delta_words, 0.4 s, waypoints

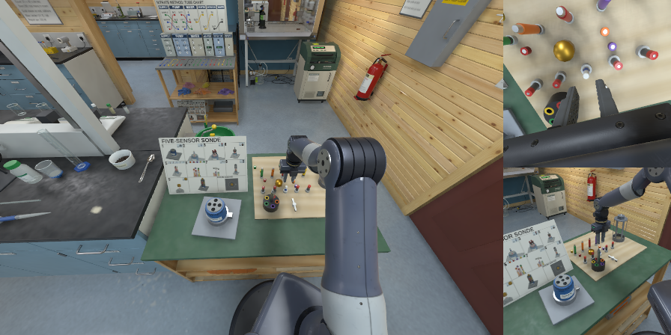R 182 655 499, 0 100 -1, 100 0 2, 28. Base. Head 33 49. Camera 774, 0 75 66, 100 0 0

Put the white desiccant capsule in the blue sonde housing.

R left 2 down 12 away 2 tipaway 0 close 1 B500500499 E499500
